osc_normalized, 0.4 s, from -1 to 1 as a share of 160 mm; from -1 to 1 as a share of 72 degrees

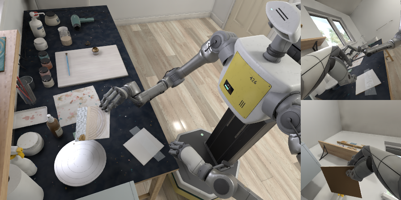R 689 -127 221, 81 57 -15, 5 18 98, 0, tips 17 40 134, 26 57 136, 6 54 136, -11 53 131. L 458 121 167, 24 -59 -77, -39 67 -63, 19, tips 15 -26 134, 16 -76 135, 7 -47 80, -11 -43 71. Camera 744 410 927, -28 -58 -76, -94 34 9

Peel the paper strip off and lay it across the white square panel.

[0.388, 0.409, -0.080, -0.069, 0.090, -0.009, 1.00, 0.000, 0.000, 0.000, 0.000, 0.006, 0.003, 0.000, 0.000, 0.000, 0.000, 0.000, 0.000, 0.000, 0.002, 0.000, 0.000, 0.000, 0.000, 0.64, 0.000, 0.000, 0.000, 0.000, 0.000, 0.000, 0.000, 0.000, 0.000, 0.000, 0.000, 0.000]
